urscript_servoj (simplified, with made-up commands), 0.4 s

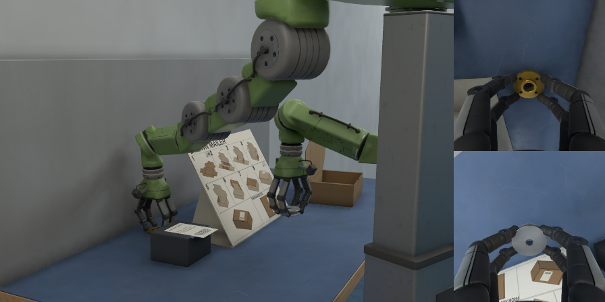R joints -22 -49 83 74 52 -138 -15, 361 -87 941, 0 0 -100, 1 100 0, 31, tips 19 -23 145, 18 23 145, -18 26 145, -18 -24 145. L joints -4 53 4 23 32 -94 -128, 676 141 859, 3 -7 -100, 94 35 0, 37, tips 19 25 146, 18 -28 146, -18 -25 146, -18 22 146. Torso joints 775. Base. Camera -689 950 1350, 78 -61 -17, -62 -79 0
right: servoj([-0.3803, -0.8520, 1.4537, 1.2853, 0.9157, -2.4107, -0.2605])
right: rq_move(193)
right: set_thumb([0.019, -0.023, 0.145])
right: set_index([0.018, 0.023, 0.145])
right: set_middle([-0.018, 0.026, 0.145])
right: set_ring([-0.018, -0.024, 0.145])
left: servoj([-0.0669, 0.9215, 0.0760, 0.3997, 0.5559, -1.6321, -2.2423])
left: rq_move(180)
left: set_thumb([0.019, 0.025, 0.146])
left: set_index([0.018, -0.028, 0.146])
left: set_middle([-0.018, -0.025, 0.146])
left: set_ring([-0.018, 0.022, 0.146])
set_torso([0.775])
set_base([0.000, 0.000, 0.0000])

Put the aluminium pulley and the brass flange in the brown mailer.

right: servoj([-0.3819, -0.8582, 1.4557, 1.2908, 0.9156, -2.4111, -0.2589])
right: rq_move(224)
right: set_thumb([0.017, -0.007, 0.139])
right: set_index([0.021, 0.001, 0.137])
right: set_middle([-0.016, -0.002, 0.134])
right: set_ring([-0.016, 0.002, 0.135])
left: servoj([-0.0286, 0.6075, 0.4688, 0.5760, 0.7366, -1.9602, -2.0815])
left: rq_move(217)
left: set_thumb([0.018, 0.005, 0.138])
left: set_index([0.018, 0.002, 0.134])
left: set_middle([-0.018, 0.004, 0.135])
left: set_ring([-0.018, -0.005, 0.133])
set_base([0.000, 0.000, -0.0002])
